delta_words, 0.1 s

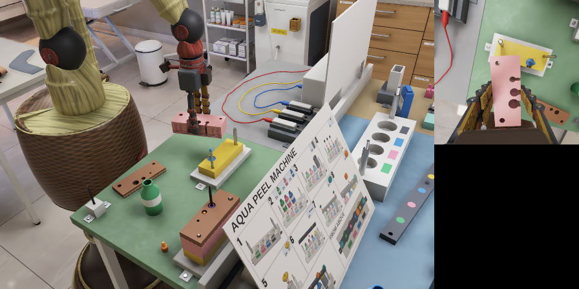R -95 570 884, -1 100 1, -29 0 -96, 55. Base. Camera 1569, -4 60 80, 100 7 0

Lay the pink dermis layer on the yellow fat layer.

R right 9 up 16 near 9 cw 19 close 10 B500500500
